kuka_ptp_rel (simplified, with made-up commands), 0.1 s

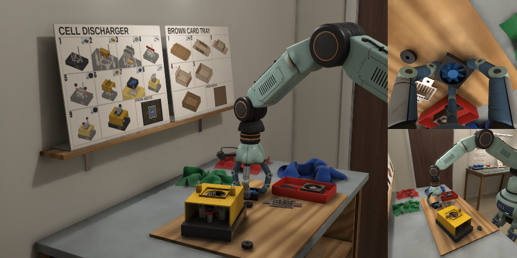R joints 20 47 73 4 52 54, 558 -205 30, 0 1 -100, 24 -97 -1, 60, tips 0 -34 146, 35 19 146, -35 19 146. Torso joints 262. Base. Camera -24 1043 495, 52 -83 -20, -85 -53 -1

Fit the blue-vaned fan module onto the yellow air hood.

PTP_REL {A1 0.02, A2 -0.38, A3 0.04, A4 -0.02, A5 0.34, A6 0.01}
GRIP(44.8)
SET_index({index_x -0.1, index_y 1.0, index_z -0.2})
SET_middle({middle_x 1.0, middle_y 0.5, middle_z -0.3})
